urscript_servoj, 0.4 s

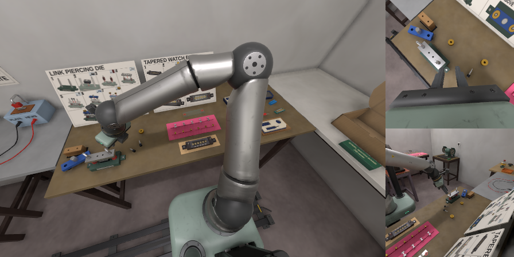R joints 23 36 93 120 -61 45 -132, 361 379 136, 28 39 -87, 79 -61 -2, 27. Torso joints 380. Base. Camera 6 133 585, 60 -14 -79, -23 -97 0
servoj([0.4043, 0.6230, 1.6201, 2.0898, -1.0667, 0.7857, -2.3027])
rq_move(193)
set_torso([0.380])
set_base([0.000, 0.000, 0.0000])

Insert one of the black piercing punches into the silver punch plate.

servoj([0.4318, 0.4217, 1.5517, 2.1719, -1.0884, 0.7304, -1.9489])
